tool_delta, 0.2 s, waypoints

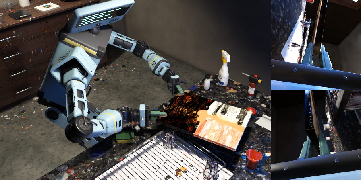R 96 950 1133, 100 1 -6, -1 100 -1, 15. L 214 953 1320, 24 0 -97, 1 -100 1, 15. Camera 1830, -3 57 82, 100 5 0

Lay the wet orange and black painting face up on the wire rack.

R500499500501500499486 L499502500499500502485
